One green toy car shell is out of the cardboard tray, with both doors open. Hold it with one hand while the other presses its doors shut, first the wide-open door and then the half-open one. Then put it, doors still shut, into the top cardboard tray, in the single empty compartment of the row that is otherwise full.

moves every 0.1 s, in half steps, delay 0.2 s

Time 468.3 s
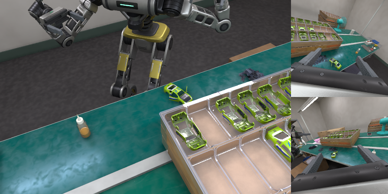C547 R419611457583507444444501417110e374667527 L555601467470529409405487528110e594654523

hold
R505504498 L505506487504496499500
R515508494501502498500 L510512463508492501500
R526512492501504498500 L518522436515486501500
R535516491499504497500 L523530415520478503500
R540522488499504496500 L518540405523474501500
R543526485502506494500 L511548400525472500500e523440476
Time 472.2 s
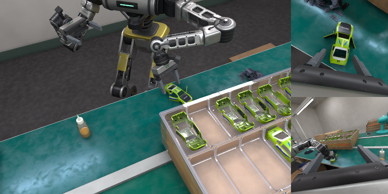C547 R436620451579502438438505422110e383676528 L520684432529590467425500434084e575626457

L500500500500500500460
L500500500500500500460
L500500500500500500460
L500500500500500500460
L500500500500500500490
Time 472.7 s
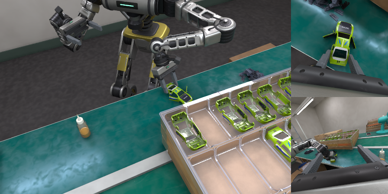C547 R436620451579502438438505422110e383676528 L520685432529590467425500434056e576626457

L500500500500500500490
L500500500500500500490
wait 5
Re468482514
Re438460527
Re431448534
Re436444531
Re442442529
Re449440525
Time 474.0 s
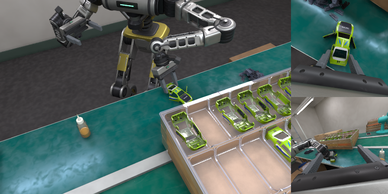C547 R437620451579502438438505422110e373670532 L520685432529590467425500434056e576626457

R500500500e456440523
Re461440521
Re466440518
Re474444514
Re479448512
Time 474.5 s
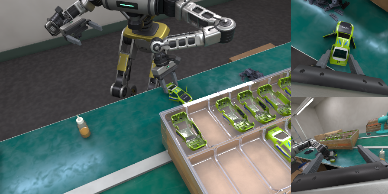C547 R437620451579502438438505422110e359654539 L520685432529590467425500434056e576626457

Re482452511
Re485454507
Re487456506
Re489458507
Re492464506
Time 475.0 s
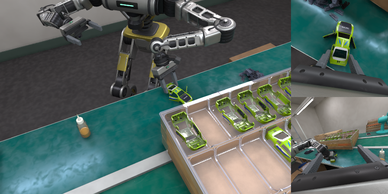C547 R437620451579502438438505422110e354640542 L520685432529590467425500434056e576626457

Re495466502
Re494468504
Re497472501
Re497474503
Re497476503
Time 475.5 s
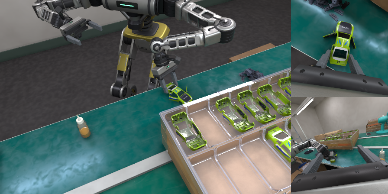C547 R437620451579502438438505422110e352630543 L520685432529590467425500434056e576626457

R512508496500502500500 L499492497
R531518490501504498500 L497482497
R554528485499506496500 L493466496
R571538478500510494500 L488450492502502501500
R582544475501510492500 L481436487505500504500e489472490
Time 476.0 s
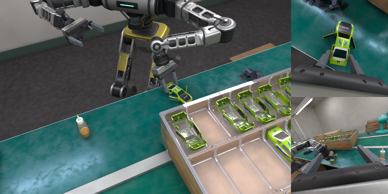C547 R440622450578502437437505423110e352625541 L520683431529590467425500434056e576626457

R588546473501512492500e541522406 L473426480506500506500
R588550471501512490500e550538405 L465422478508500507500
R590554472501512492500 L462422474510500508500
R591548474499512491500 L459418473511500510500e469456481
R589548474501512492500 L459420473511500510500e467436486
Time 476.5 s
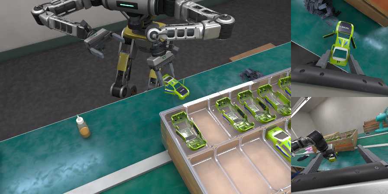C547 R461634443571497430430510429110e360629519 L514666428525592472425500434056e572620454

R586548472501512492500 L460426476509500510500e467436491
R583548474501512492500 L465434478509500510500e470448494
R573540479501510492500 L472444482508500507500e473454497
R559532482500508494500 L477458486504500506500e480458502
R536520487 L486474491501500503500e487472502
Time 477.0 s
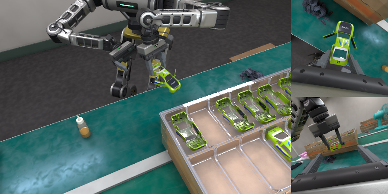C547 R485647436563491423424516437110e382645499 L504646421517597482425500434056e563606450

R515508494501502498500
hold
L500500500500500500500
hold
R511498487
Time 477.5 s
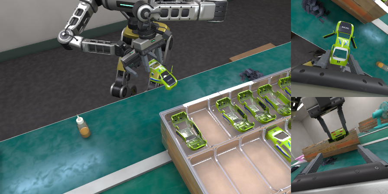C547 R494651434559489420422519440110e392651496 L501639419514598484425500434056e560600451

R529496465
R549492443
R563488428
R565486423
R562486424
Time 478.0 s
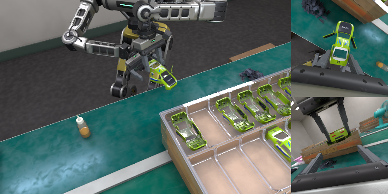C547 R501650425559489420422519440110e398650492 L501639419514598484425500434056e560600450

R532488445
R488490473499500502500
R460488488496502507500
R458486492489502513500
R468486493485502518500
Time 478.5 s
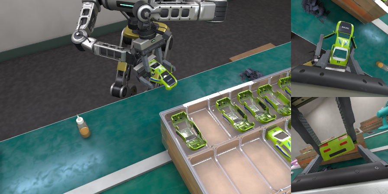C547 R508647411559489420422518440110e413648487 L501639419514598484425500434056e560600450

R472486495487502519500
R479488495488502515500
R483492494492502510500
R489498496496502505500
R494498498
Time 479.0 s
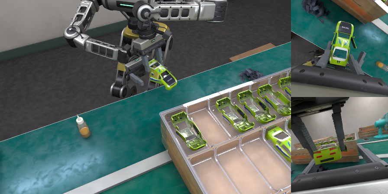C547 R501644409559489420420499440110e405642487 L501639419514598484425500434056e560600450

hold
hold
R518502504501496498500
R537504510503490499500e521502495
R546504520503486497500e518500496
R538500526503486497500
